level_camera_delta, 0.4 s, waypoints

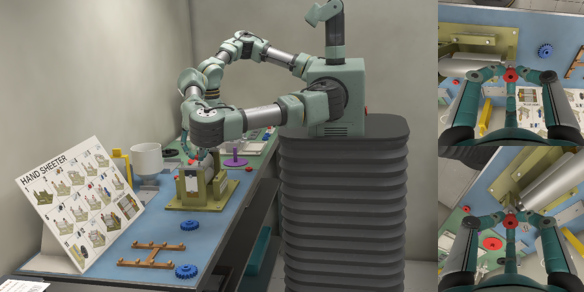R -50 481 1745, 0 100 0, -100 0 -6, 22, tips 0 -20 146, 16 9 146, -18 9 146. L -98 480 1550, 0 100 -1, 32 -1 -95, 21, tips 0 17 147, 16 -9 146, -17 -10 145. Base. Camera 669, -2 28 96, 100 7 0

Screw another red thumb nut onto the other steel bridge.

R501507499503499497484t500508496i490494495m510494495 L500500500500500500485t500488494i484509491m516508491 B500500500
